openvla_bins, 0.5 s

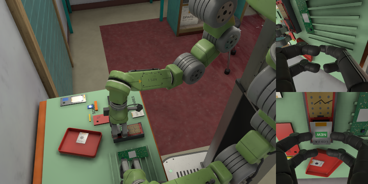R -83 150 928, -10 71 70, 22 70 -68, 31, tips 19 -24 131, 18 23 131, -18 16 129, -18 -16 128. L -39 280 769, -29 11 95, -1 99 -12, 0, tips 0 0 147, 18 -11 108, -18 -11 109, -18 11 109. Base. Camera 1664, -2 -68 -73

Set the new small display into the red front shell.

128 138 138 124 128 128 33 128 128 128 128 128 128 128 128 128 128 128 128 128 128 128 128 128 128 1 128 128 128 128 128 128 128 128 128 128 128 128 128 128 128
